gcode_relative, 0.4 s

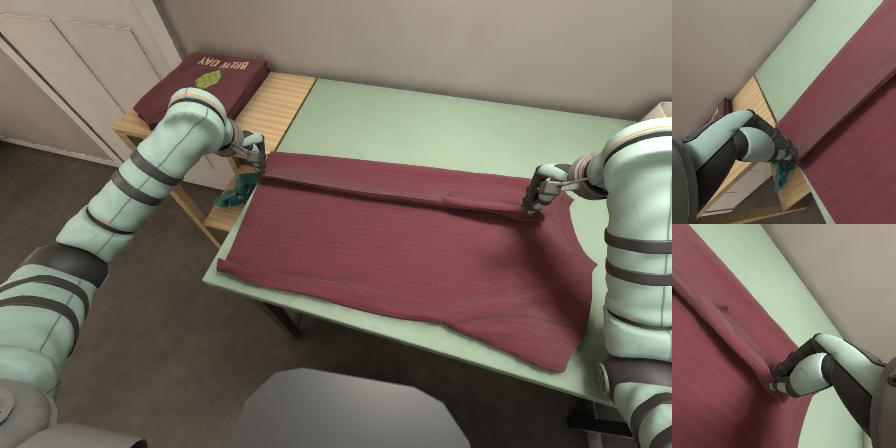R 521 -282 63, -13 0 -99, 99 -2 -13, 0, tips 13 30 105, 18 41 105, 4 40 105. L 564 256 46, -7 0 -100, -99 8 7, 0, tips 9 -41 104, 18 -38 104, 3 -43 107. Base. Camera 180 15 478, 52 11 -85, 15 -99 -3

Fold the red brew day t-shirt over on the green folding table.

T1 G91 G1 X0.4 Y-0.9 Z0.2
T2 G91 G1 X0.1 Y-0.9 Z0.2 A0.0 B0.0 C0.0 S0.3
M100 (base) -0.2 0.3 0.0
